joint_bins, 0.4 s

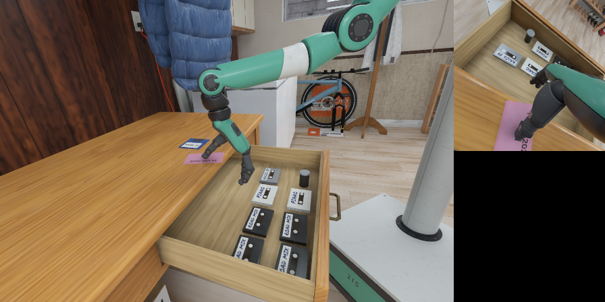R joints 19 37 45 4 -90 -153, 667 -218 103, 32 -33 -89, -61 64 -46, 119, tips 22 -15 151, 30 130 153, 6 130 154. Camera 875 359 434, -32 -85 -41, -92 39 -9

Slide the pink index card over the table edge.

126 119 144 128 122 130 252 128 131 128 128 128 128 128 128 128
